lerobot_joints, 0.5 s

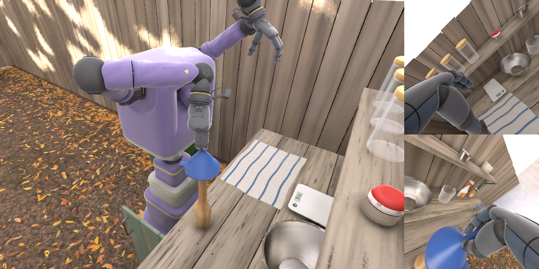R joints 138 45 -122 112 86 -101 116, 458 -319 1282, -1 -3 -100, 48 -88 2, 9, tips 17 26 106, 26 51 106, 7 51 106. L joints 129 14 -80 79 88 -99 64, 470 39 1461, 0 0 -100, -100 1 0, 83, tips 17 11 104, 26 -92 107, 7 -92 107. Torso joints 471. Camera 754 -744 1685, -47 67 -58, 82 58 0
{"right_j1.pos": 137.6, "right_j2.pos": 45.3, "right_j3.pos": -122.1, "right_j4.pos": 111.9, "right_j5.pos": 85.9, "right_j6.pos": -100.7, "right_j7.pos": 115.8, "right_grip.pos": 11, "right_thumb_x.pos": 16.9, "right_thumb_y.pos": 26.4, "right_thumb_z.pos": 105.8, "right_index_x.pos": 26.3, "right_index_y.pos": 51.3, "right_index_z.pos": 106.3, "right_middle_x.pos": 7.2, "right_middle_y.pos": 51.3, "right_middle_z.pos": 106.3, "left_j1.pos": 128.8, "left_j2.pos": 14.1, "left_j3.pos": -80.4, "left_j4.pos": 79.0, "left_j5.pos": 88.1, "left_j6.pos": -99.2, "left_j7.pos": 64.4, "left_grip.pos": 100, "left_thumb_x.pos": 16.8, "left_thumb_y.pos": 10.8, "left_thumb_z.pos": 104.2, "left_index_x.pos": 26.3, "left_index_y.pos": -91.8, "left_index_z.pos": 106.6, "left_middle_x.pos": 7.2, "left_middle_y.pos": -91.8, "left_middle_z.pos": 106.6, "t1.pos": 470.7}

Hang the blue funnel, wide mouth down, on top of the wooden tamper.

{"right_j1.pos": 135.8, "right_j2.pos": 45.8, "right_j3.pos": -122.7, "right_j4.pos": 113.5, "right_j5.pos": 84.1, "right_j6.pos": -99.5, "right_j7.pos": 117.7, "right_grip.pos": 0, "right_thumb_x.pos": 16.9, "right_thumb_y.pos": 30.4, "right_thumb_z.pos": 105.3, "right_index_x.pos": 26.3, "right_index_y.pos": 48.7, "right_index_z.pos": 105.8, "right_middle_x.pos": 7.2, "right_middle_y.pos": 49.8, "right_middle_z.pos": 106.3, "left_j1.pos": 128.8, "left_j2.pos": 14.1, "left_j3.pos": -80.3, "left_j4.pos": 79.0, "left_j5.pos": 88.1, "left_j6.pos": -99.2, "left_j7.pos": 64.4, "left_grip.pos": 100, "left_thumb_x.pos": 16.8, "left_thumb_y.pos": 10.8, "left_thumb_z.pos": 104.2, "left_index_x.pos": 26.3, "left_index_y.pos": -91.8, "left_index_z.pos": 106.6, "left_middle_x.pos": 7.2, "left_middle_y.pos": -91.8, "left_middle_z.pos": 106.6, "t1.pos": 470.6}
